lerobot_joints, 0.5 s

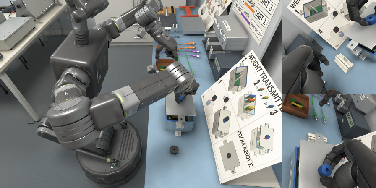R joints -37 130 55 103 133 -51 -26, 491 -165 132, -3 2 -100, 45 89 1, 19, tips 15 28 124, 24 64 125, 5 62 125, -11 43 56, -22 41 51. L joints 121 29 -79 119 81 -91 76, 428 25 173, 0 1 -100, -97 25 1, 43, tips 15 -7 124, 15 -86 126, 6 -44 74, -10 -40 66, -22 -39 59. Torso joints 181. Base. Camera 429 -681 669, -13 69 -71, 99 13 -6
{"right_j1.pos": -37.2, "right_j2.pos": 130.2, "right_j3.pos": 54.9, "right_j4.pos": 103.0, "right_j5.pos": 132.9, "right_j6.pos": -50.7, "right_j7.pos": -26.0, "right_grip.pos": 20, "right_thumb_x.pos": 14.6, "right_thumb_y.pos": 28.5, "right_thumb_z.pos": 124.4, "right_index_x.pos": 23.6, "right_index_y.pos": 63.9, "right_index_z.pos": 125.1, "right_middle_x.pos": 5.4, "right_middle_y.pos": 61.6, "right_middle_z.pos": 124.9, "right_ring_x.pos": -10.6, "right_ring_y.pos": 43.0, "right_ring_z.pos": 56.2, "right_little_x.pos": -22.0, "right_little_y.pos": 41.4, "right_little_z.pos": 51.0, "left_j1.pos": 120.8, "left_j2.pos": 28.8, "left_j3.pos": -78.7, "left_j4.pos": 118.8, "left_j5.pos": 80.9, "left_j6.pos": -91.3, "left_j7.pos": 76.1, "left_grip.pos": 45, "left_thumb_x.pos": 14.6, "left_thumb_y.pos": -6.8, "left_thumb_z.pos": 124.1, "left_index_x.pos": 14.6, "left_index_y.pos": -86.2, "left_index_z.pos": 125.5, "left_middle_x.pos": 6.1, "left_middle_y.pos": -43.5, "left_middle_z.pos": 73.9, "left_ring_x.pos": -10.0, "left_ring_y.pos": -40.1, "left_ring_z.pos": 66.0, "left_little_x.pos": -21.7, "left_little_y.pos": -39.4, "left_little_z.pos": 59.4, "t1.pos": 180.7, "forward.pos": 0.0, "left.pos": 0.0, "turn_left.pos": 0.0}

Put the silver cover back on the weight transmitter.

{"right_j1.pos": -38.2, "right_j2.pos": 129.9, "right_j3.pos": 54.2, "right_j4.pos": 103.8, "right_j5.pos": 132.0, "right_j6.pos": -49.1, "right_j7.pos": -26.2, "right_grip.pos": 5, "right_thumb_x.pos": 15.6, "right_thumb_y.pos": 46.5, "right_thumb_z.pos": 118.4, "right_index_x.pos": 21.5, "right_index_y.pos": 51.4, "right_index_z.pos": 121.2, "right_middle_x.pos": 6.4, "right_middle_y.pos": 57.6, "right_middle_z.pos": 123.9, "right_ring_x.pos": -10.8, "right_ring_y.pos": 43.3, "right_ring_z.pos": 56.1, "right_little_x.pos": -21.3, "right_little_y.pos": 40.6, "right_little_z.pos": 51.8, "left_j1.pos": 120.8, "left_j2.pos": 28.8, "left_j3.pos": -78.7, "left_j4.pos": 118.9, "left_j5.pos": 80.9, "left_j6.pos": -91.3, "left_j7.pos": 76.2, "left_grip.pos": 45, "left_thumb_x.pos": 14.6, "left_thumb_y.pos": -6.9, "left_thumb_z.pos": 124.1, "left_index_x.pos": 14.7, "left_index_y.pos": -87.1, "left_index_z.pos": 125.5, "left_middle_x.pos": 6.2, "left_middle_y.pos": -43.5, "left_middle_z.pos": 74.0, "left_ring_x.pos": -10.1, "left_ring_y.pos": -40.1, "left_ring_z.pos": 65.7, "left_little_x.pos": -21.0, "left_little_y.pos": -39.4, "left_little_z.pos": 58.7, "t1.pos": 180.8, "forward.pos": 0.1, "left.pos": 0.1, "turn_left.pos": 0.0}
